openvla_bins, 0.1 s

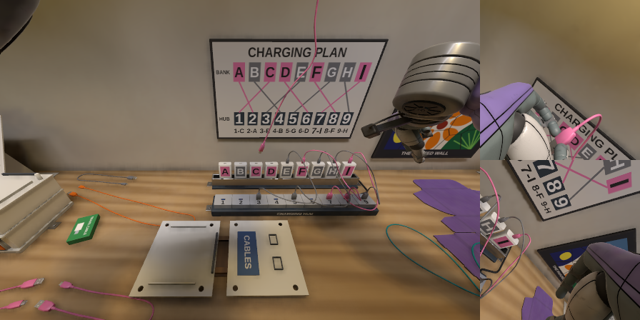R 385 -19 381, 60 71 37, 26 -61 75, 14, tips 15 26 125, 15 67 125, 6 44 74, -10 40 66. L 113 -270 254, 60 -1 80, 75 36 -56, 4, tips 18 -34 107, 18 -60 107, 6 -45 63, -10 -43 55. Base. Head 0 33. Camera 441, 0 -84 -54

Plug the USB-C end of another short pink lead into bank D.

128 128 128 128 128 128 38 128 128 128 128 128 128 128 128 128 128 128 128 128 128 128 128 128 128 0 128 128 128 128 128 128 128 128 128 128 128 128 131 134 128 128 128
